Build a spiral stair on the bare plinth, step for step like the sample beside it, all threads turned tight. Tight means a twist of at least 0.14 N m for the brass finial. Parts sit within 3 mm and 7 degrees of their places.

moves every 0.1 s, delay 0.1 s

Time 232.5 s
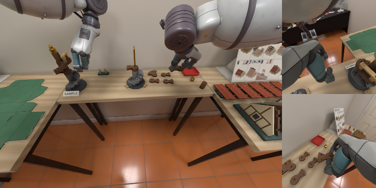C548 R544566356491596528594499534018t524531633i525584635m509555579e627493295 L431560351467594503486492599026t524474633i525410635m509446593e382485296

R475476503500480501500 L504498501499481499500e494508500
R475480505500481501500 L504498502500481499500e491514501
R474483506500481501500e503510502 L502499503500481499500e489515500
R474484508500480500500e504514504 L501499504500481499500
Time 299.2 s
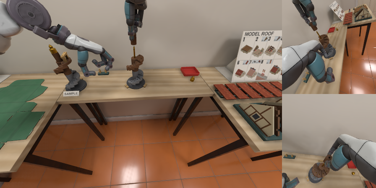C548 R489534374486599509527495596011t521536653i523579655m509556578e601489311 L451566345510599488421500439026t524474633i525409636m509446593e340520262

R500521501
R500529500
R500530500
R500525500
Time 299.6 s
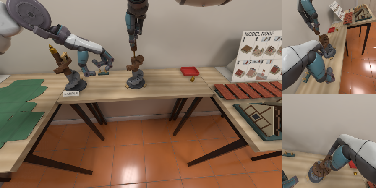C548 R489544374486599509526495596011t521536653i523579655m509556578e602494313 L451566345510599488421500439026t524474633i525409636m509446593e340520262

R500517500e500505502
R500510499
R500505499
hold
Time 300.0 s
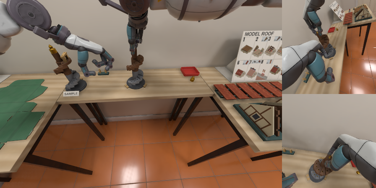C548 R489551374486599509527495596011t521537653i523579655m509556578e602496314 L451566345510599488421500439026t524474633i525409636m509446593e340520262

R500501500
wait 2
Rt501504499i501495499
Rt500499500i500499500
R500499500i500501500
hold
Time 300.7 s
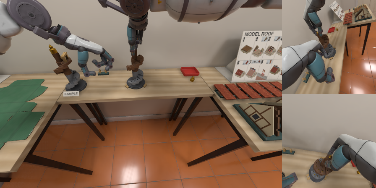C548 R489551374486599509527495596012t521535653i523580655m509556578e602496314 L451566345510599488421500439026t524474633i525409636m509446593e340520262

Rt500499500i500501500
Ri500501500
Rt500495500i499505500m500500501
Rt500494500i499506499m500499506
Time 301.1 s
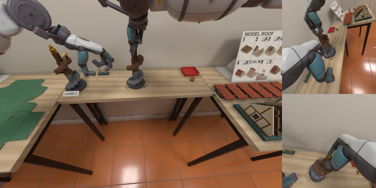C548 R489551374486599509527495596014t521534653i523582655m509556578e602496314 L451566345510599488421500439026t524474633i525409636m509446593e340520262

Rm500499507
Ri500503500m500500507
Rm500500507 Li499500501
Rm500500503 Lt500504507i498493509
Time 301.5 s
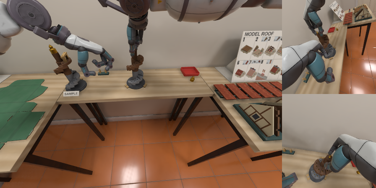C548 R489551374486599509527495596023t521529653i522588655m509555586e602496314 L451566345510599488421500439026t524474633i525409636m509446593e340520262

Rm500500503 Lt501517517i497479517
Rm500500503 Lt499530518i498468515
Lt500531511i499473507
Lt498522502i500487501
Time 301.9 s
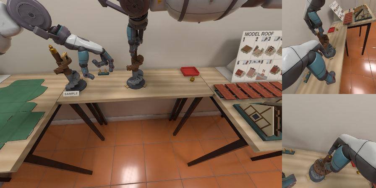C548 R489551374486599509527495596023t521529653i522588655m509555591e602496314 L451566345510599488421500439064t524498652i521380654m509446593e340520262

Rm500499502 Lt498510499i500495499
Lt498504499
hold
hold
R502492499 L499501502501499500500t499495501i500502500
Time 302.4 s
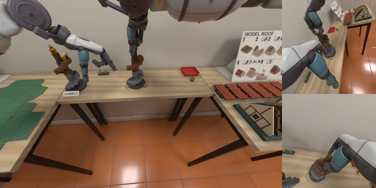C548 R489551374486599509527495596022t521529653i522588655m509554593e602496314 L451566345510599488421500439084t522514652i521372653m509446593e340520262

R507484498 L498502505501497500500t500491501i500505501
R523480497 L495504508502494500500t500489501i500507501
R541481497 L493505512503492500500t500489500i500506499
R551482503e540500475 L492507516504490500500t500489500i500505499
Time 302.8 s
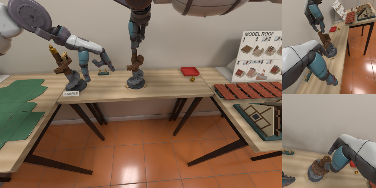C548 R496545373486599509526495596022t521528653i523588655m509554593e611495309 L449567348510599490425501434068t522503653i522383656m509446593e340521261

R553484510e539502474 L492508519505488500500t500489500i500505498
R552485515e536504475 L490509520505488500500t500489500i500506499
R552485516 L489509520505488501500t500489500i500508500
R551484515 L489508520505487501500t500489500i500509500
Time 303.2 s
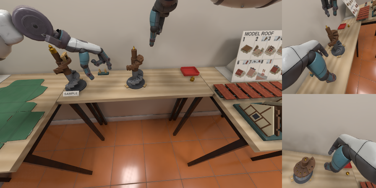C548 R518538377486599509526495596022t521528653i523588655m509554593e626497298 L445570356511599498437506423051t522489653i522390655m509446593e339521260

R551485514 L490509520505487501500t500490500i500510500
R544487512 L490509520505488502500t500491500i500511500
R535490511 L490509520505488502500t500492500i500511500
R522494508 L490509520505487502500t500492500i501511500e502499504
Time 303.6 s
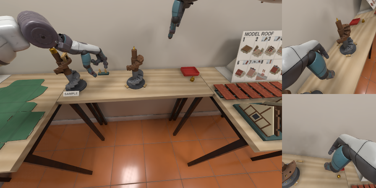C548 R537532382485599509526495596022t521528653i523588655m509554593e635500290 L441574365509599506452510413032t522477653i522403655m509446593e339522261

R513496505 L490510520505487502500t500491500i501511500e502499507
R507497502e503508500 L491509520505487502500t500491500i501511500e504501508
R504499501e502510502 L491509520505487502500t500491500i501510500
L491509520505488503500t500498499i500504499m500500499
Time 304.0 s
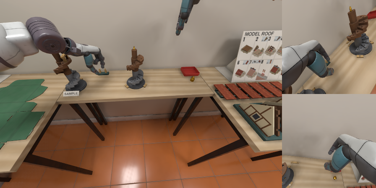C548 R543530384486599509526495596022t521528653i523588655m509554593e637503289 L436577374505599514469515406015t522467653i523417655m509446593e341522264

L491510520505488504500t500501500i500501500m499500500
L490509520505487503500t499499500i500502500
L490509520504487503500t500499500i500500501
L491509521504487504500t501494499i501506499m500500498
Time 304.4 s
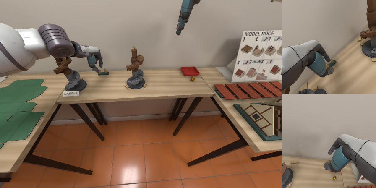C548 R543530384486599509526495596022t521528653i523588655m509554593e637503289 L432581383499598520486520403011t521465653i523421655m508446593e344525270

R501500500 L492509521504487504500t500498500i500501500m501500500e511502518
R501500500 L492510520504488504500t500498499i500503499e512501518
L492509518504489504500t500495499i501506499m500500498
L493507515503490504500t500501500i500499500m500500501
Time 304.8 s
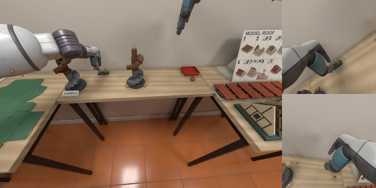C548 R543530384486599509526495596022t521528653i523588655m509554593e637503289 L428585392490596524502525403006t522461652i524424654m509446592e348525277

L494506512502492503500t500498500i500501500m500500499
L497504510502494502500t499503501i499496501m500500502
L497504507501496502500
L498502504t500502501
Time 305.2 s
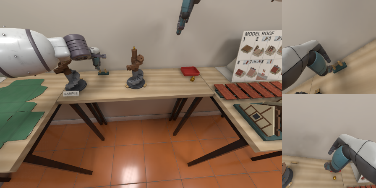C548 R543530384486599509526495596022t521528653i523588655m509554593e637503289 L425587397484595526511528405005t521461653i524424655m509446592e351527281

L499501502500499501500i500499500
hold
L500501501501499500500
hold
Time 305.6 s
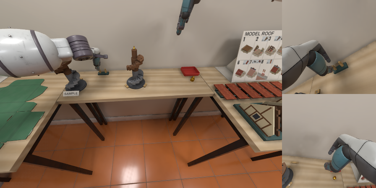C548 R543530384486599509526495596022t521528653i523588655m509554593e637503289 L425587398483595526512528405007t521462653i524423655m509446593e352527282

hold
hold
L508502502
L516505504500499500500e511499513
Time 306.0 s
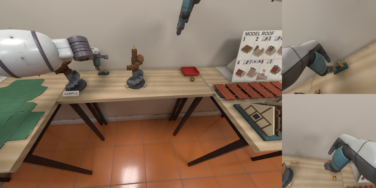C548 R543530384486599509526495596022t521528653i523588655m509554593e637503289 L425588398483595526513528405007t521462653i524423655m509446593e353528283

L521512505e516501518
L521517505
L513519502
L505514501
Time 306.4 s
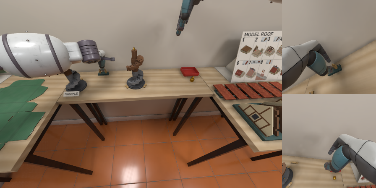C548 R543531384486599509526495596022t521528653i523588655m509554593e637503289 L433594400483595526514528405007t521462653i524423655m509446593e358530289

L500508500500500500500
L500504499
hold
hold
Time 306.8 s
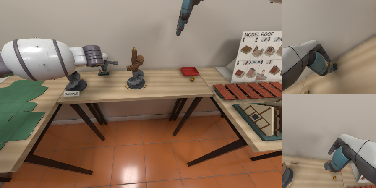C548 R543531384486599509526495596022t521528653i523588655m509554593e638503289 L434597400482595526514528405007t521462653i524423655m509446593e358532289

hold
hold
Lt500495500i500502500
Lt500494500i500504500
Lt500494500
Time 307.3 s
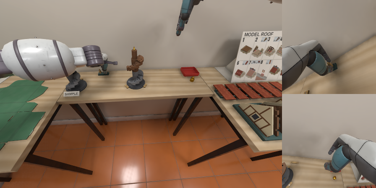C548 R543531384486599509526495596022t521528653i523588655m509554593e638503289 L434597400482595526514528405003t522459654i524424655m509446593e358532289

Lt500495500i501504500
Lt500499499i501504500
Lt500497499i500503499m500500499
Lt501493498i501505498m500500497
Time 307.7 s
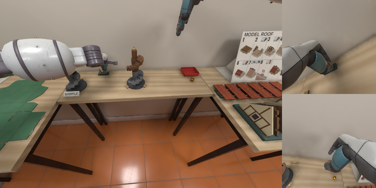C548 R543531384486599509526495596022t521528653i523588655m509554593e638503289 L434597400482595526514528405000t521457653i524427655m509446593e358532289

Lt501491497i501506497m500501496
Li501506498m500500496
Lt501492498m500500496
Lm500500496
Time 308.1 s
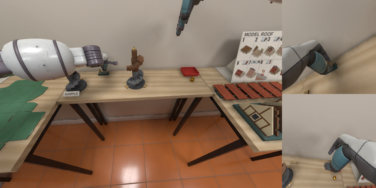C548 R543531384486599509526495596022t521528653i523588655m509554593e638503289 L434597400482595526514528405000t521455653i524428654m509446588e358532289

Lm500500496
hold
Lm500500496
hold
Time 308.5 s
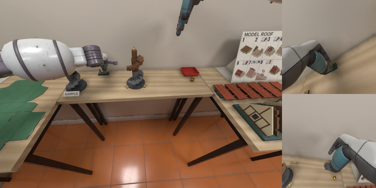C548 R543531384486599509526495596022t521528653i523588655m509554593e638503289 L434597400482595526514528405000t521455653i524428654m509446584e358532289

R499504501500499500500 L500496501m500500496
R497511502500496501500 L500489501
R493524504499493501500 L504479499m500499498e503487502
R490538506499489502500 L513469497500499500500
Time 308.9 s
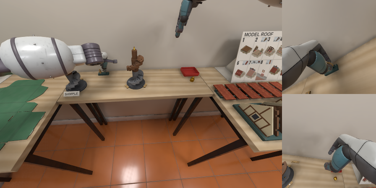C548 R542535385485599508521496598022t521528653i523588655m509554593e638506290 L434592400483595526514528405000t522455653i524428654m509446580e358529289

R487548507499486503500 L524462495500498501500
R487552508499485504500 L533464494500498500500e517481515
R486554509499485504500 L539466493500498500500
R486554509499485504500e502525504 L540467492500498500500
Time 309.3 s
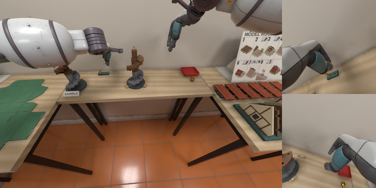C548 R536556388480598502501498600022t521528653i523588655m509554593e639517292 L447577397482595526517529406000t522455653i524428654m509445579e364521294

R486553509499484504500e499522505 L540467492500498500500
R486553509499484504500e497524507 L539467492500497500500
R487549508499486504500e495522508 L540466493
R489542507499489503500e495521508 L540469492500498501500
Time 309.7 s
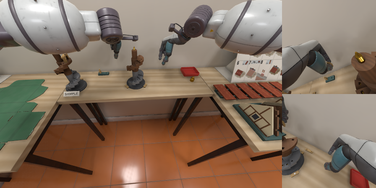C548 R530578392476597495478500598022t521528653i523588655m509554593e637526295 L463563393481595526520529406000t522455653i524428654m509445579e376514302

R492528506500492502500e496514506 L540465493501497500500e533478518
R495520502500494501500 L540468491500497500500e534479516
R497510502 L540465491500498500500e534478514
R499507500500499501500 L541469489500497501500e537479514
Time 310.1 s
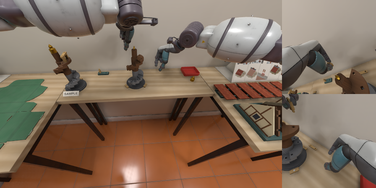C548 R527587393475597492469500595022t521528653i523588655m509554593e636530297 L480548390481595526523530407000t522454653i524428654m509445579e389505308

R500503500500499501500 L540477486501496500500e537482513
L538489481501495500500
R500501500 L528504481501496500500
L514516485501497500500
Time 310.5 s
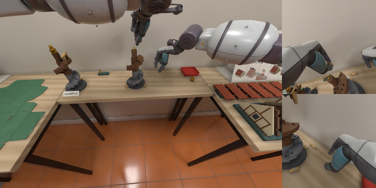C548 R527588393474596492469499595022t521528653i523588655m509554593e636531297 L495543383479594526529531409000t522454653i524428654m509445579e403500313

L503521491500498500500
L499517496
L500510499
L501505500
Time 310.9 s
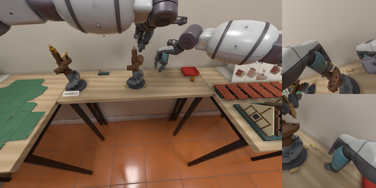C548 R527588393474596492469499595022t521528653i523588655m509554593e636531297 L496550380479594526530531410000t522454653i524428654m509445579e404504315

Le502498500
hold
hold
hold
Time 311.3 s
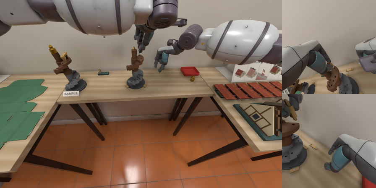C548 R527588393474596492469499595022t521528653i523588655m509554593e636531297 L496550380478594526530531410000t522454653i524428654m509445579e404503315

hold
L499501501498499500500
L499501501495499499500
L499501502491499499500
L499501503487500498500
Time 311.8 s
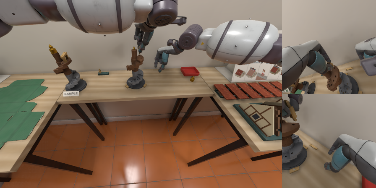C548 R527588393474596492469499595022t521528653i523588655m509554593e636531297 L496551380479596519531525408000t522454653i524428654m509445579e405504315

L499502503487499498500
L499501502490499499500e504499501
L500501501494500499500
L500500501496500499500
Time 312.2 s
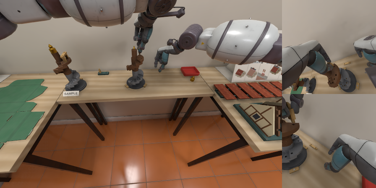C548 R527587393474596492469500595022t521528653i523588655m509554593e636531297 L496551380481598504532510406000t522454653i524428654m509445579e406504315

hold
L500500500499500500500
hold
hold
L500502500t502493498m500499499
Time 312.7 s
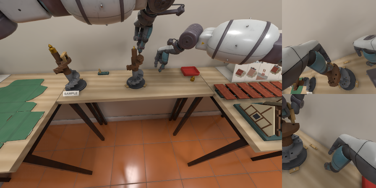C548 R527587393474596492469499595022t521528653i523588655m509554593e636531297 L496551380481598502533508406000t522454653i524428654m509445579e406504316

L500504499
L500505499
L500504500
L500503500
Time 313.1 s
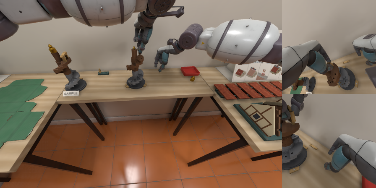C548 R527587393474596492469499595022t521528653i523588655m509554593e636531297 L496553380481598502533508406000t522454653i524428654m509444578e406505316

L500502500
hold
hold
hold
L500502500
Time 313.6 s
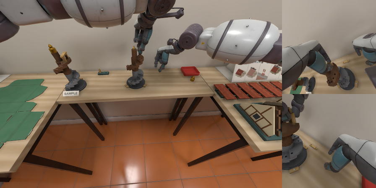C548 R527587393474596492469499595022t521528653i523588655m509554593e636531297 L496553380481598502533508406000t522454653i524428654m509444578e406505316

L500504500
hold
hold
L500500500
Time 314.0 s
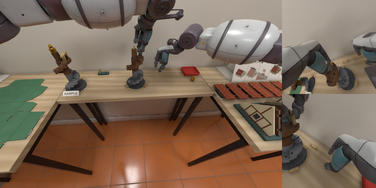C548 R527587393474596492469499595022t521528653i523588655m509554593e636531297 L496554380481598502533508406000t522454653i524428654m509444578e406506316

hold
hold
L500501500t501497499i500503499
Lt499500500i500501500
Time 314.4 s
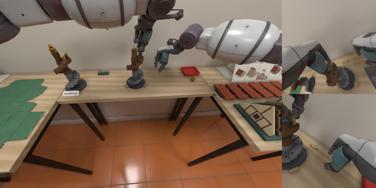C548 R527587393474596492469499595022t521528653i523588655m509554593e636531297 L496554380481598502533508406000t522455653i524427654m509444578e406506316

Lt500501500i500499500
hold
Lt500501500i500499500
Li500499500
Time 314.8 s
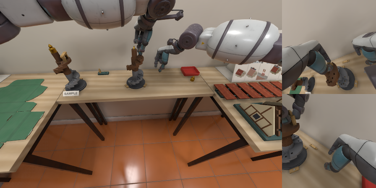C548 R527587393474596492469499595022t521528653i523588655m509554593e636531297 L496555380481598502533508406001t522456653i524426655m509444578e406506316

Lt501503500i500497500
hold
Lt500504500m500502503
Lm500500505
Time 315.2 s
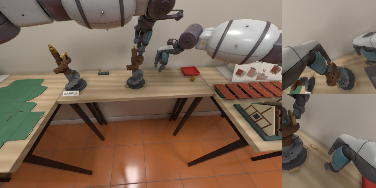C548 R527587393474596492469499595022t521528653i523588655m509554593e636531297 L496555380481598502533508406005t522459653i524423655m509445579e406506316

Lm500501510
Li499500500
Lm500499505
Lm500500503
